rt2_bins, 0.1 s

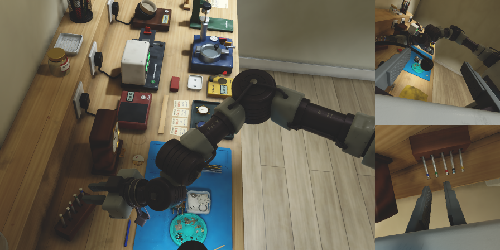R 754 -223 110, 85 -19 -50, 22 98 0, 24. L 534 129 324, -5 -100 -7, -94 3 34, 104. Camera 542 252 954, -1 -65 -76, -100 -6 7

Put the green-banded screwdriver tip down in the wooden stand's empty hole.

0 115 131 134 128 128 128 97 128 128 128 128 128 128 0
